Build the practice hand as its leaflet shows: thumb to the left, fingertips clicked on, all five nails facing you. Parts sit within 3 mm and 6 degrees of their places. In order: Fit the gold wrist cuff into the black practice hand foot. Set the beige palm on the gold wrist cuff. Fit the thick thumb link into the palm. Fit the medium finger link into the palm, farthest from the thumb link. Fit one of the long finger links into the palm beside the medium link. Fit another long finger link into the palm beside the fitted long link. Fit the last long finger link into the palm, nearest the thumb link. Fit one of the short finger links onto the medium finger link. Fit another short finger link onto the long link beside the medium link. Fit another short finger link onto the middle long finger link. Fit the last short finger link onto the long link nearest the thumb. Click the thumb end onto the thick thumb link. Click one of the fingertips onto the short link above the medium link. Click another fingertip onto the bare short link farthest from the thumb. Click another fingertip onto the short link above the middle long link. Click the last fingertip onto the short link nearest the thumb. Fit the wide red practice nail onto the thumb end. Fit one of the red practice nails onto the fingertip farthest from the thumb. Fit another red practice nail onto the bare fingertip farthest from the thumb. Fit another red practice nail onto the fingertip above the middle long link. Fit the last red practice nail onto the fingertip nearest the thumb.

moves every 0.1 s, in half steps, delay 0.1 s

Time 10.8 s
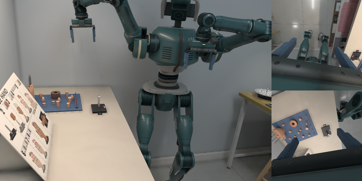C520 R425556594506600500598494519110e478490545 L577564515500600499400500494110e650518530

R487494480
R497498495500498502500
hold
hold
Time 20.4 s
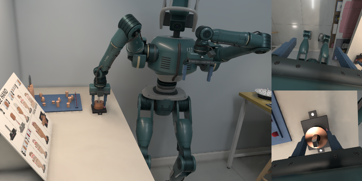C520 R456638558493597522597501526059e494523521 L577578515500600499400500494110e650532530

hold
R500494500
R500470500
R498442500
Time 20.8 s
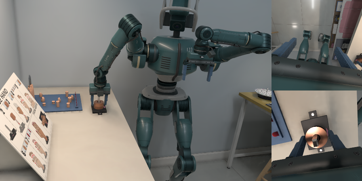C520 R456637558493597522597501526063e495523521 L577578515500600499400500494110e650532530

R496424501
R486424502500500500479
R459446506
R427472515
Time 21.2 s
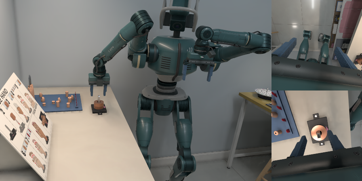C520 R453622558493597521596501526056e507517524 L577578515500600499400500494110e650532530

R401482539502500498500e404500503
R387476561e388498515
R385470575504500501500e389500525
R388468582506498503500
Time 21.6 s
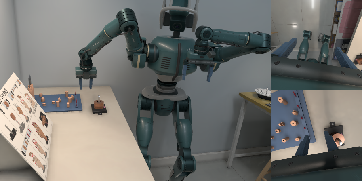C520 R432617568494597523597500526042e491517525 L577578515500600499400500494110e650532530

R388468580
R384466571504500503500
R374466545504500503500
R366466516506498503500
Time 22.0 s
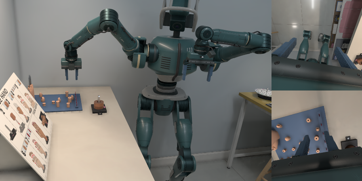C520 R408610583493596525596500526042e470519533 L577578515500600499400500494110e650532530

R367468485
R370470466504500503500e435546526
R377472461
R384474462502500502500
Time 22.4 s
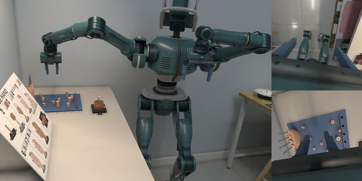C520 R380603580492596528596500527042e454529538 L577578515500600499400500494110e650532530

R398478466
R414484470
R425488474500498502500
R445498479
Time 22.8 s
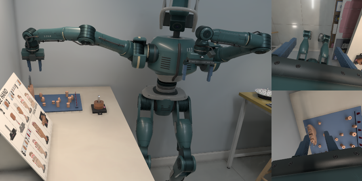C520 R360599574492595529596499527042e441539548 L577578515500600499400500494110e650532530

R466512487500500502500
R485514492
hold
hold
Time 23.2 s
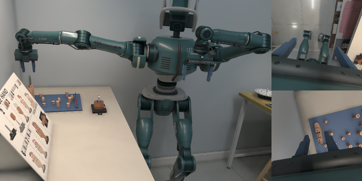C520 R354600572492595530596500528042e434547556 L577578515500600499400500494110e650532530

hold
R500528500
R500556500
R500578500
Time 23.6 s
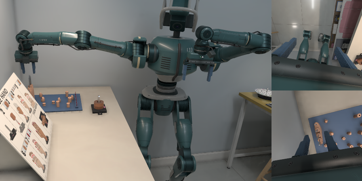C520 R354604572491595529596500528042e434548556 L577578515500600499400500494110e650532530

R500586500
R500580500
R500562500
R500532500
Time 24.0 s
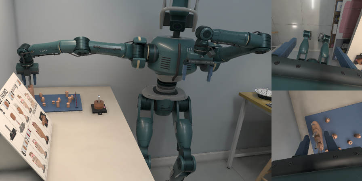C520 R354621572491595529596500527042e433555555 L577578515500600499400500494110e650532530

R500510500
hold
R500500500500498500460
R500500500500498500460
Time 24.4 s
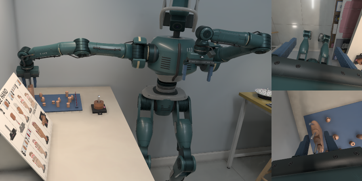C520 R354623572491595529596500527042e433557555 L577578515500600499400500494110e650532530

R500500500500500500463
hold
hold
hold
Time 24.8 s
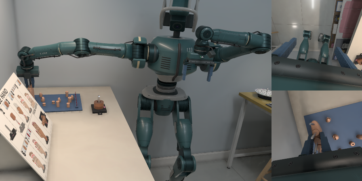C520 R354623572491595529596500528020e433557555 L577578515500600499400500494110e650532530

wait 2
R500478500
R502452500
R515436496
R531436493e530440462
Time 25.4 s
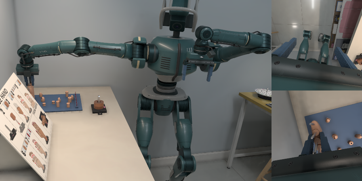C520 R354619572491595529596500528020e433555554 L577578515500600499400500494110e650532530

R556452490
R580472490
R599482489
R614484485
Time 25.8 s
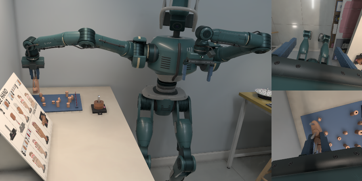C520 R365609570491595529596501528020e443541543 L577578515500600499400500494110e650532530

R626484483e601438439
R630482482
R632482482500502498500
R630484484
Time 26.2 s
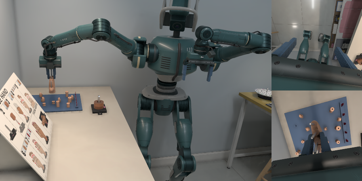C520 R390605567490595529596501528020e464528529 L577578515500600499400500494110e650532530

R630484484e613464473
R630482482e620468482
R628484481e625478489
R626486483e628488496
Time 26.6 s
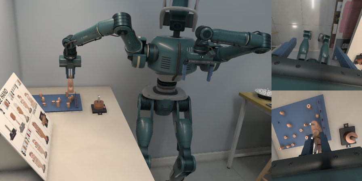C520 R418602563491595529596501527020e489520523 L577578515500600499400500494110e650532530

R624488485e631496502
R618492484e628504510
R603498486e613510516
R578502490e586514517
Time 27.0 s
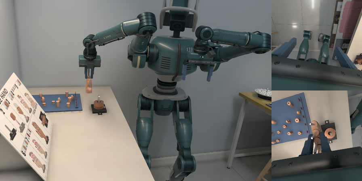C520 R444599560491595529596501527020e517519524 L577578515500600499400500494110e650532530

R550504494e555512513
R523504495e523506506
hold
hold
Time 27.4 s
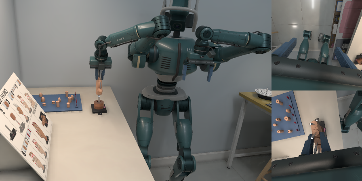C520 R456600558491595529596501527020e530521527 L577578515500600499400500494110e650532530

hold
R500508498500502500500
R500518498500502502500
R500524500
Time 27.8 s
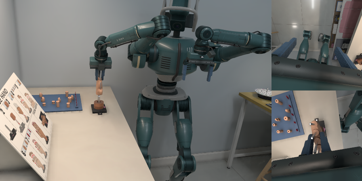C520 R456600558492595529596500527020e529521526 L577578515500600499400500494110e650532530

R500524500
R500532500
R500538500
R500536500
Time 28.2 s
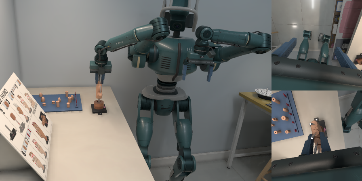C520 R456606558491595529597501526020e527524524 L577578515500600499400500494110e650532530

R500528500e485506492
R500514500e490500498
Re498498502
hold
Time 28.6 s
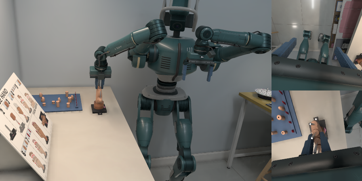C520 R456613558491595529597501526020e524525522 L577578515500600499400500494110e650532530

hold
R500500500500500500510
hold
hold
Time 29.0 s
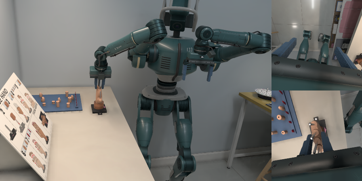C520 R456613558491595529597501526030e524525522 L577578515500600499400500494110e650532530

hold
Re505516493
Re515544480
Re520564475
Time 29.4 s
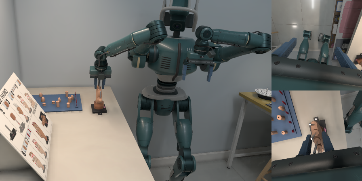C520 R456613558491595529597501526030e525526521 L577578515500600499400500494110e650532530

Re520574475
Re518578476
R502502498e511580481
R502502500500502500500e509582483
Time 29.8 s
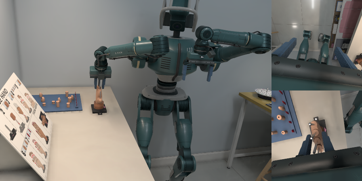C520 R456612558491595529596501526030e529541516 L577578515500600499400500494110e650532530

Re506584487
R500500500e504584490
Re497582493
Re494584497
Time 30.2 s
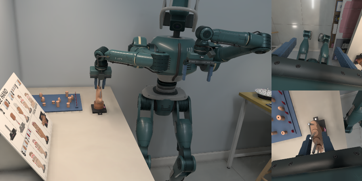C520 R456612558491595529597501526030e531559513 L577578515500600499400500494110e650532530

R500502500500500498500e488584500
R500492500e486568502
R500466500e486520498
R500438500
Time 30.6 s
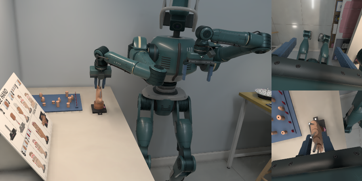C520 R456611558491595530597501526030e529575513 L577578515500600499400500494110e650532530

R500416500
R494412501
R474430508
R449464516500500500503
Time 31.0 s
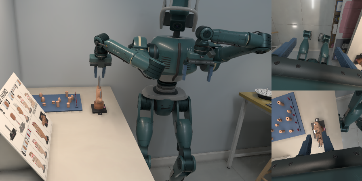C520 R455594558491595529597501526030e526567511 L577578515500600499400500494110e650532530

R419504526498500500500
R402540529496500499500
R400574531492500499500
R404596532490500498500
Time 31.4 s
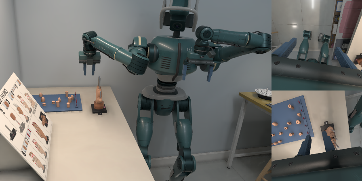C520 R438597563492596527597500526033e507562508 L577578515500600499400500494110e650532530

R408606530490500498500
R411606529490498498500
R417602526490498498500
R430590522490500498500
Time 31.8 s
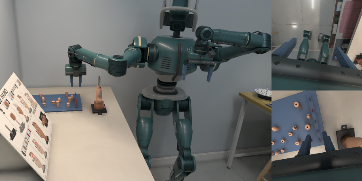C520 R419619570495598520597500526033e483567511 L577578515500600499400500494110e650532530

R455568513
R479544507
R494522501
hold
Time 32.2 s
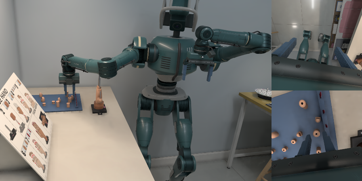C520 R410631572496598517597500526033e472571516 L577578515500600499400500494110e650532530

hold
R498514498
R498530498498498500500
R498536500
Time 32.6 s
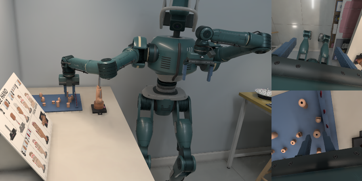C520 R410634572495598517597500526033e471572516 L577578515500600499400500494110e650532530

R500532502
R500518500
R500506500
hold
